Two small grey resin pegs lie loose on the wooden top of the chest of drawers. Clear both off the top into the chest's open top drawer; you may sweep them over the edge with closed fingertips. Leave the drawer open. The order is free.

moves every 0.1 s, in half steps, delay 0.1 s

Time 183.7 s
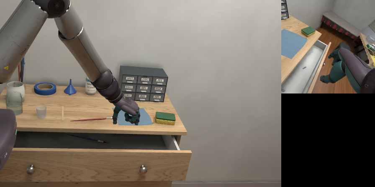C525 R504648498498598517599500514048t515504625i515590626m507544574r490540566l478540560e445530436

done
